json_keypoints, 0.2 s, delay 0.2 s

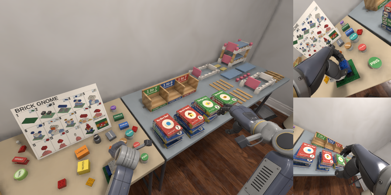R 435 -383 313, 44 0 -90, 90 -1 44, 59, tips 15 10 124, 24 83 125, 7 84 125, -10 40 66, -21 39 60. L 467 43 91, 1 -1 -100, -92 -40 -1, 27, tips 15 -25 124, 23 -67 125, 6 -67 125, -10 -43 56, -22 -42 51. Base. Camera 116 -14 760, 75 -12 -65, -15 -99 0
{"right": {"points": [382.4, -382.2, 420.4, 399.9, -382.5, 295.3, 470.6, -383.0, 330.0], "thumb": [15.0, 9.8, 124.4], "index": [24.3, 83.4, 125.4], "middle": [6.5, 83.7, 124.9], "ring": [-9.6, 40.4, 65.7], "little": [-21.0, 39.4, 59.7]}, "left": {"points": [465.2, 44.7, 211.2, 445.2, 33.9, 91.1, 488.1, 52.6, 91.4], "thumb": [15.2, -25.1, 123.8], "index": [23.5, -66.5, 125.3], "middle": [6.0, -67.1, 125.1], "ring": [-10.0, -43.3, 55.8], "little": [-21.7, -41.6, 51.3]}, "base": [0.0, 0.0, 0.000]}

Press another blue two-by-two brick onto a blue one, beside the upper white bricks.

{"right": {"points": [382.4, -382.2, 420.5, 400.0, -382.5, 295.4, 470.5, -382.9, 330.0], "thumb": [15.1, 9.1, 124.4], "index": [24.3, 83.2, 125.3], "middle": [6.5, 84.5, 124.9], "ring": [-9.6, 41.1, 65.6], "little": [-20.8, 39.4, 59.7]}, "left": {"points": [464.6, 44.3, 205.4, 451.5, 36.5, 85.3, 480.7, 49.2, 85.5], "thumb": [16.2, -40.5, 119.9], "index": [22.8, -58.9, 122.6], "middle": [5.7, -59.5, 122.7], "ring": [-10.1, -43.6, 55.5], "little": [-21.0, -40.7, 52.1]}, "base": [-0.1, 0.1, 0.000]}
